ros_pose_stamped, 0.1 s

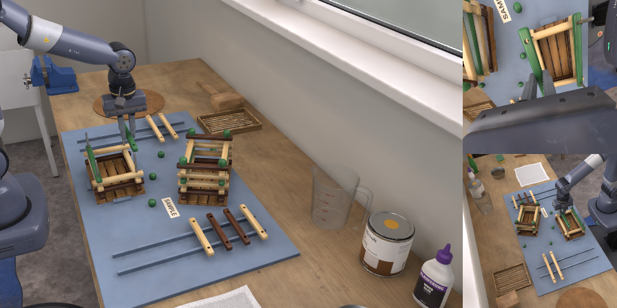R 430 46 168, 0 1 -100, -100 0 0, 15. Base. Camera 237 -1071 794, 36 77 -53, 91 -41 2
pose: {position: {x: 0.4302, y: 0.0459, z: 0.1680}, orientation: {x: -0.708, y: 0.706, z: 0.001, w: 0.003}}
gripper: {position: 0.0149}
base: {forward: 0.0000, left: 0.0000, turn_left: 0.000}

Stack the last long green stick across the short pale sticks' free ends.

pose: {position: {x: 0.4293, y: 0.0457, z: 0.1613}, orientation: {x: -0.708, y: 0.706, z: 0.001, w: 0.003}}
gripper: {position: 0.0000}
base: {forward: 0.0000, left: 0.0002, turn_left: 0.000}
